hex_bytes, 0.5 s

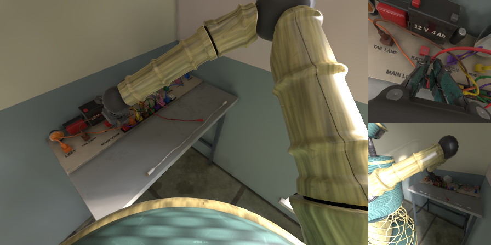R -309 496 470, -42 82 39, 66 -2 75, 11. Base. Camera 566, 0 74 68, 100 0 0

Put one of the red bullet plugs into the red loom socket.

7798EE8227EE8077F5F06800800800
